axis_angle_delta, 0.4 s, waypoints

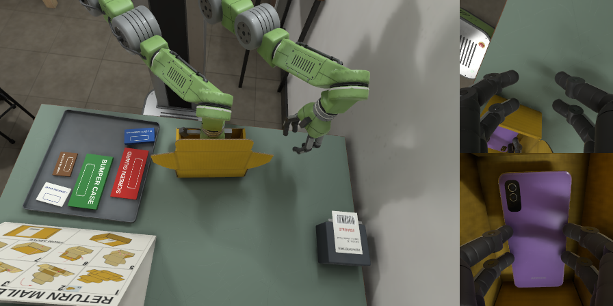R 479 220 50, 0 0 -100, -99 -11 0, 54, tips 18 -33 146, 18 37 146, -18 38 147, -18 -35 146. L 442 473 124, 2 -14 -99, 86 51 -6, 39, tips 18 28 147, 18 -28 147, -18 -28 147, -18 28 146. Base. Camera 825 229 808, -41 6 -91, -7 99 10

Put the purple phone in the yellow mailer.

right position: 0.3 0.0 -2.5; rotation: 0.62 -0.72 -0.32 0.5; gripper: 4.0; thumb: 0.0 1.1 -0.3; index: 0.0 -2.0 -0.4; middle: 0.0 -2.0 -0.4; ring: 0.0 2.1 -0.5
left position: 0.0 0.1 0.0; rotation: -1.00 0.00 0.09 0.1; gripper: 4.0; thumb: 0.0 0.0 0.0; index: 0.0 -0.1 0.0; middle: 0.0 0.0 0.0; ring: 0.0 0.0 0.0
base: 0.0 0.0 0.0
